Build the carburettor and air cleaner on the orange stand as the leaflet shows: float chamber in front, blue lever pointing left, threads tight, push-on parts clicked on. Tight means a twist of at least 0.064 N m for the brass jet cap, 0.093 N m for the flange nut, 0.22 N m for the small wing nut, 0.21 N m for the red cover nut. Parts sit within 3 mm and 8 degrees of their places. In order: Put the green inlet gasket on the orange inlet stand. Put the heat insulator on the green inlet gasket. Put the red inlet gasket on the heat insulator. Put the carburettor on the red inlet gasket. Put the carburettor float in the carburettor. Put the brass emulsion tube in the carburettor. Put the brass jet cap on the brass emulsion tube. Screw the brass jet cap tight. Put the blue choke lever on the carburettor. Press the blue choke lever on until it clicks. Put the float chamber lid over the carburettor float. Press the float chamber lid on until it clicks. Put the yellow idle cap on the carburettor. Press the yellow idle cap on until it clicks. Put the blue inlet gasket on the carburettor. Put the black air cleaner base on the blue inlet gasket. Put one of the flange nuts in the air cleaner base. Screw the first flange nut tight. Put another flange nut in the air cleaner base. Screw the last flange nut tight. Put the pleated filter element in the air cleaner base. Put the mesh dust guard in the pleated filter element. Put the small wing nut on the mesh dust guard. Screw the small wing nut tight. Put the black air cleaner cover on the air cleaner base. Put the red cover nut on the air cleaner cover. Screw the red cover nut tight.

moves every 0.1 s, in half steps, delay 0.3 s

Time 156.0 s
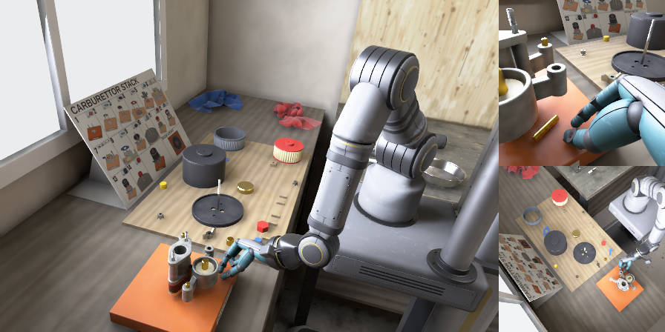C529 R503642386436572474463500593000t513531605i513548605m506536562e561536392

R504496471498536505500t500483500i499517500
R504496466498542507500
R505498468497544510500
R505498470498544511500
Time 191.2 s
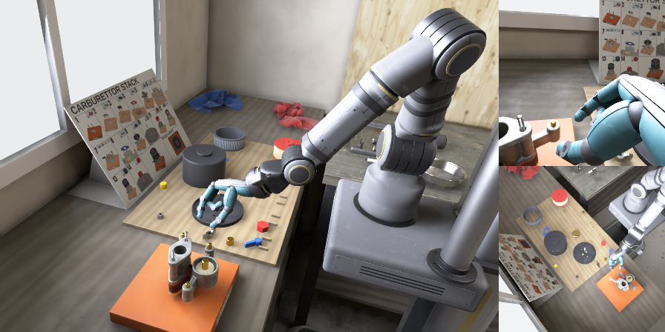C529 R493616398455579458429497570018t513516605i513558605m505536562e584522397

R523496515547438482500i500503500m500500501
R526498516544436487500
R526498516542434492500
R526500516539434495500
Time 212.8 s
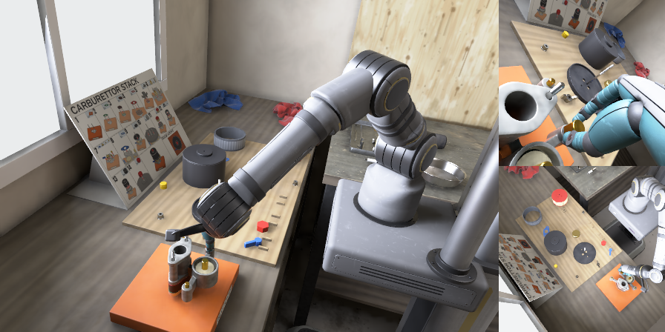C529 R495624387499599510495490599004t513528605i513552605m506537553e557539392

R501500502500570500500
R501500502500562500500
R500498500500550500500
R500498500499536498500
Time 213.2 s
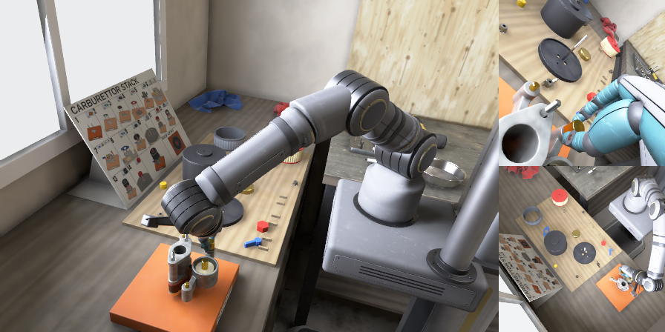C529 R495624387503599510530490595004t513528605i513552605m506537553e550548391

hold
hold
hold
hold
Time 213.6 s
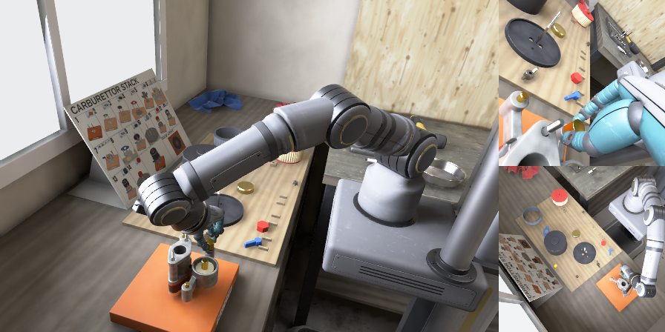C529 R495624387506599508561490579004t513528605i513552605m506537553e546554392

Rt501506498i501493498
Rt500502499i500498499
Rt500499500i500501500
Rt500499500i500501500
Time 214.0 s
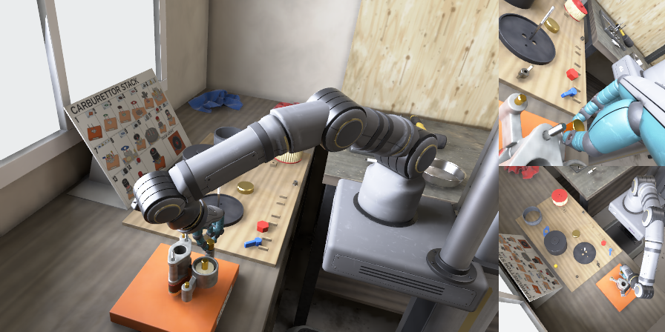C529 R495624387507599508564489576004t513528604i513552605m506537553e545556393

Rt500498500i500501500
Rt500497500i500502500
Rt500495500i500504500m500500501
Rm500499504
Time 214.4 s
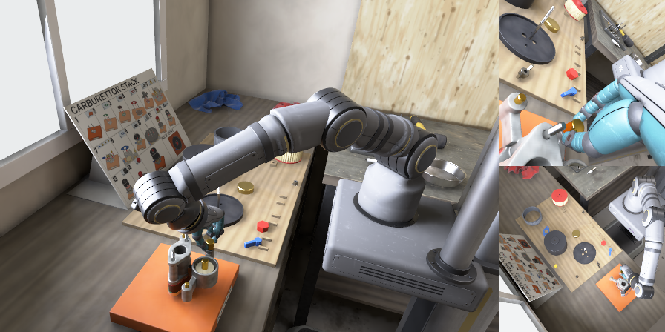C529 R495624387507599508564489576006t513527604i513554606m506537553e545556392

Ri500501500m500500505
Rm500500505
R501500502501498502500
R501500502500480500500
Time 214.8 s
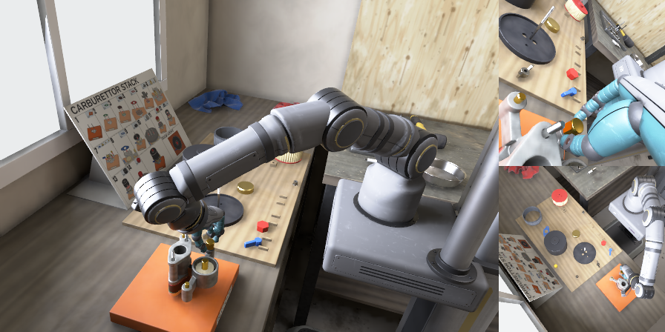C529 R495624387507599508564489576012t513523604i513558606m506537555e545555392

R501500502500456500500m500500502e520468496
R501498502500430500500
R501498502500412500500
R503498501500402500500m499500502
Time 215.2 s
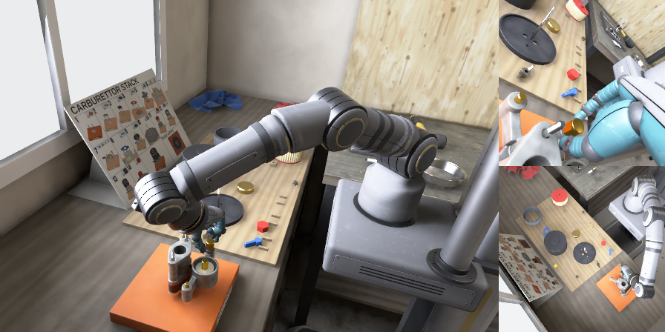C529 R495624387507599508562490577013t513522604i513557606m506537559e545555392

R503498501500396500500
R503498501500394500500
R503498501500394500500
R503498501500394500500
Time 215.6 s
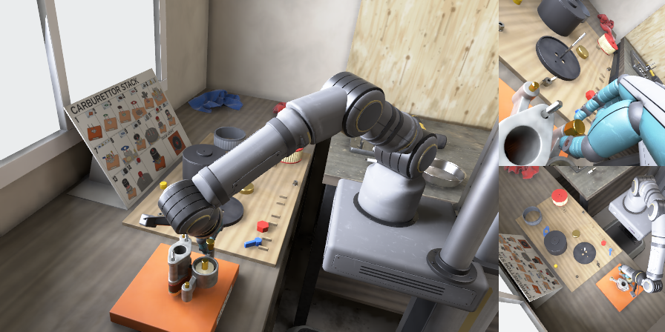C529 R495624387503599510527490596013t513522604i513557606m506537561e551546391

R503500501500394500500
R503500503500394500500
R503500503500394500500
R503500503500394500500
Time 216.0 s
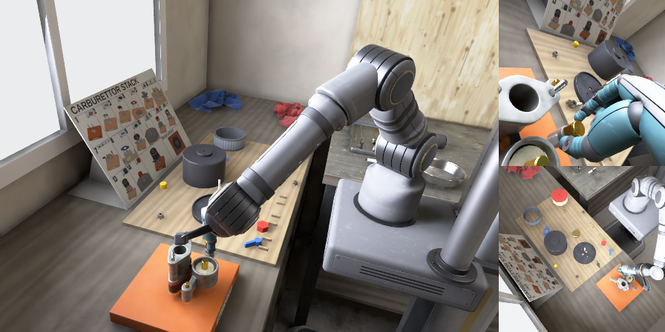C529 R495624387497599510471489595013t513522604i513557606m505537562e561535394

R503500503500396500500
R503500501499404498500
R503500501499414498500t499500500
R503500503499428498500
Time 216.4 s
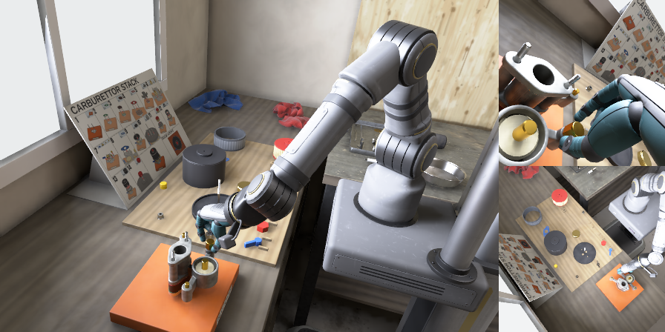C529 R495624387492599508424489564013t513522604i513557606m505537562e569526400

R503500503499444498500
R503500503497464499500
Rt500503500i500496500
Rt500505500i500494500
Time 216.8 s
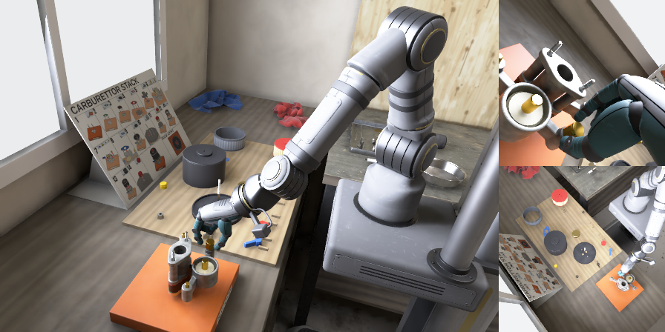C529 R495624387490599503403489521013t513522604i513557606m505537562e574522406

R499500503500498500500i500494500
Rt500504500i500493500
Rt500499500
Rt500504499i501495498
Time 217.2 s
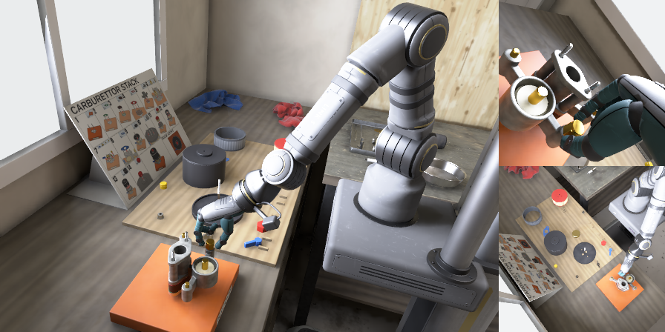C529 R496624387490599501401490506009t513524604i513555606m505537562e575521408

Rt501509497i502492496m500500497
hold
R500498500t501509498i501491498
Ri501491498m500500497
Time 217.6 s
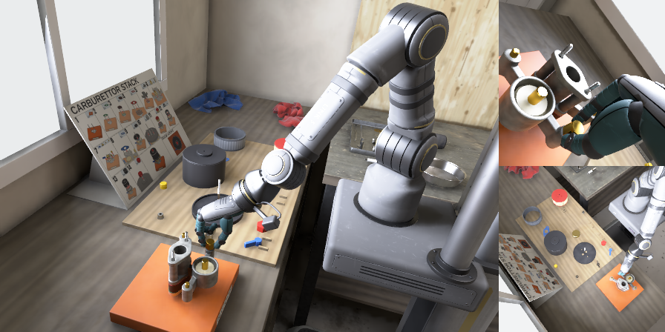C529 R495624387490599501401490505006t513525605i513551606m505537562e574521408

hold
Rm501500497
hold
Rm500500498
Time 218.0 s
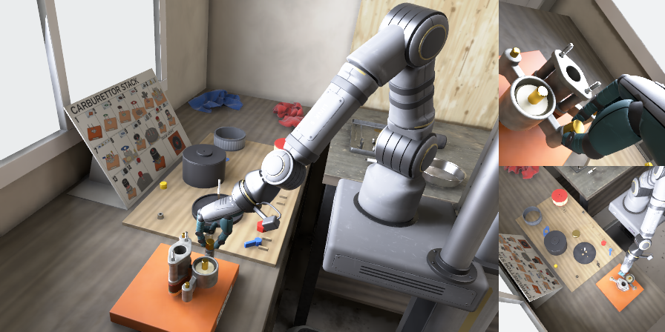C529 R495624387490599501401490505005t513526604i513551606m505537559e574521408

hold
R501498502500502500500m500500498
R501498502500514500500
R498498501500530500500
R498500501500546500500m500501498
R498500501500560500500
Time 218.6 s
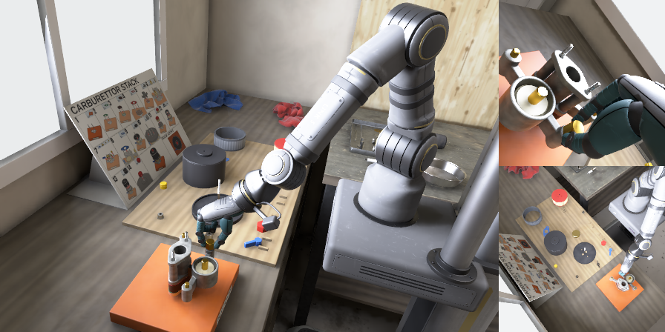C529 R495624387490599501401490506005t513526605i513550606m505537555e574521408

R501500502500568500500
R500500500500574500500
R500498500500576500500
R500498500500576500500
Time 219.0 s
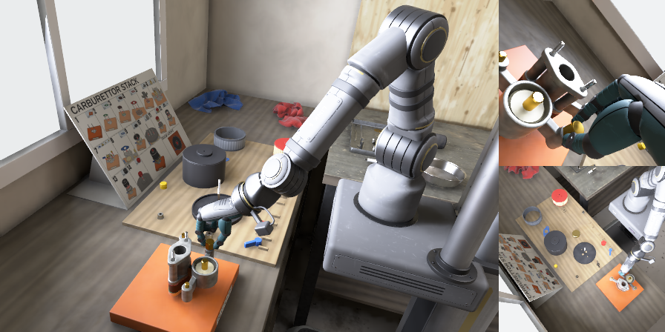C529 R495624387490599503404490525005t512526605i513550606m506538553e573522405

R500498500500576500500
R500500500500576500500
R500500500500576500500t504509497i501492497
R500500500500576500500
